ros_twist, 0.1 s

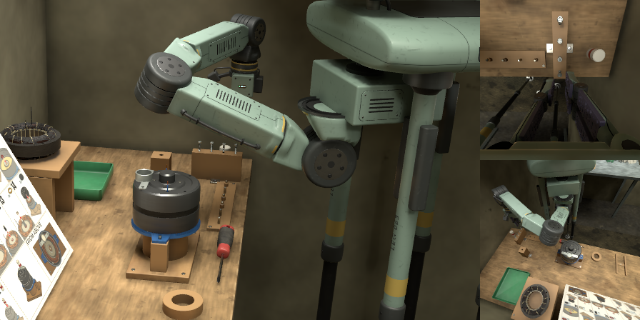R 280 -351 134, 0 -1 -100, -40 -92 0, 18. Base. Camera 954 1372 768, -34 -87 -36, -94 34 6

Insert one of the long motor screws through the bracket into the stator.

twist: {linear: {x: 0.009, y: 0.003, z: -0.075}, angular: {x: 0.00, y: 0.00, z: 0.00}}
gripper: {position: 0.018}
cmd_vel: {linear: {x: 0.000, y: 0.000}, angular: {z: 0.00}}
